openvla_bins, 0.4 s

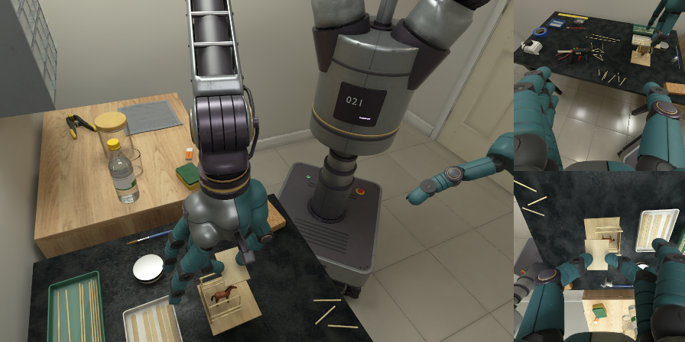R -59 191 680, -3 74 67, -93 23 -29, 26, tips 0 -30 232, 37 125 232, 0 25 234, -37 124 232. L 423 114 611, -66 75 -4, -64 -54 55, 202, tips 0 120 232, 37 -117 234, 0 -117 234, -37 -117 234. Camera 753, 6 -75 -66

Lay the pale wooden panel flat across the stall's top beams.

112 147 129 128 123 123 14 128 128 128 128 128 128 128 128 128 128 128 128 128 128 128 128 128 128 255 128 128 128 128 128 128 128 128 128 128 128 128
